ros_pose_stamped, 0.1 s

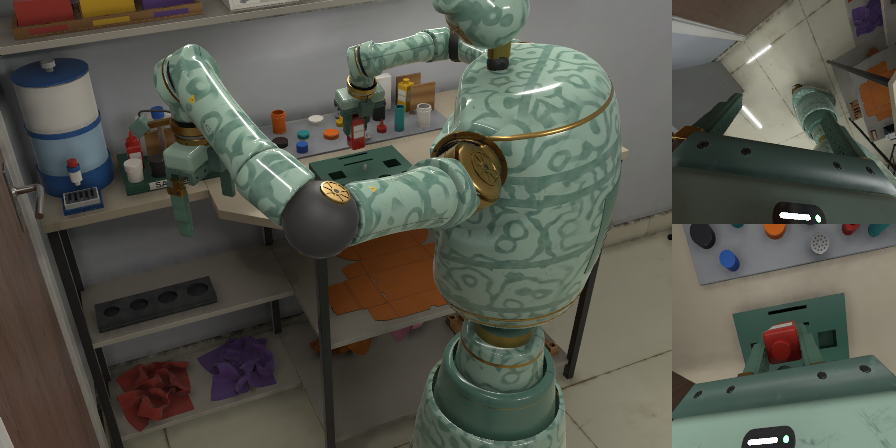R 457 -295 129, 23 -25 -94, -68 -73 3, 35. L 413 410 324, 0 0 -100, 0 -100 0, 110. Base. Camera -135 1150 889, 34 -76 -56, -92 -39 -3
right_pose: {position: {x: 0.4569, y: -0.2951, z: 0.1288}, orientation: {x: 0.918, y: -0.356, z: 0.156, w: 0.078}}
right_gripper: {position: 0.0351}
left_pose: {position: {x: 0.4128, y: 0.4100, z: 0.3240}, orientation: {x: -1.000, y: 0.000, z: 0.000, w: 0.000}}
left_gripper: {position: 0.1100}
base: {forward: 0.0000, left: 0.0000, turn_left: 0.000}

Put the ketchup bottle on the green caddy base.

right_pose: {position: {x: 0.4712, y: -0.2476, z: 0.1191}, orientation: {x: 0.915, y: -0.364, z: 0.158, w: 0.074}}
right_gripper: {position: 0.0329}
left_pose: {position: {x: 0.4124, y: 0.4099, z: 0.3240}, orientation: {x: -1.000, y: 0.000, z: 0.000, w: 0.000}}
